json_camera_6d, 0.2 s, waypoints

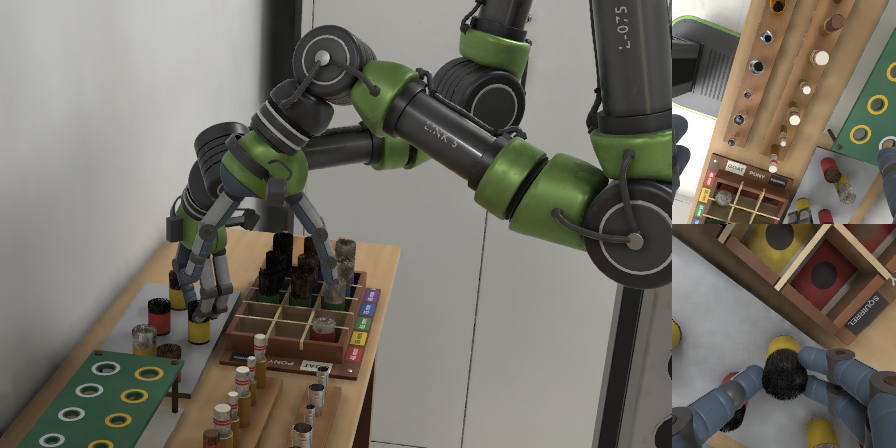R -185 109 1413, -5 93 36, 59 32 -74, 22, tips 0 -21 145, 12 18 146, -12 18 147. L -80 49 1134, -5 93 36, -99 0 -14, 126, tips 0 75 145, 12 -74 147, -12 -74 147. Base. Camera 675, 5 -93 -36
{"right": {"position": [-0.185, 0.109, 1.413], "rotation": [0.807, -0.168, 0.566, 0.588, 0.317, -0.744], "gripper": 0.022, "thumb": [0.000, -0.021, 0.145], "index": [0.012, 0.018, 0.146], "middle": [-0.012, 0.018, 0.147]}, "left": {"position": [-0.080, 0.049, 1.134], "rotation": [0.127, 0.358, -0.925, -0.991, 0.002, -0.135], "gripper": 0.126, "thumb": [0.000, 0.075, 0.145], "index": [0.012, -0.074, 0.147], "middle": [-0.012, -0.074, 0.147]}, "base": [0.000, 0.000, 0.000]}

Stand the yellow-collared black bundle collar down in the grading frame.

{"right": {"position": [-0.184, 0.107, 1.412], "rotation": [0.810, -0.163, 0.563, 0.583, 0.319, -0.747], "gripper": 0.007, "thumb": [0.000, -0.012, 0.142], "index": [0.012, 0.012, 0.145], "middle": [-0.012, 0.011, 0.144]}, "left": {"position": [-0.080, 0.049, 1.134], "rotation": [0.135, 0.359, -0.923, -0.990, 0.003, -0.144], "gripper": 0.126, "thumb": [0.000, 0.075, 0.145], "index": [0.012, -0.074, 0.147], "middle": [-0.012, -0.074, 0.147]}, "base": [0.000, 0.000, 0.000]}
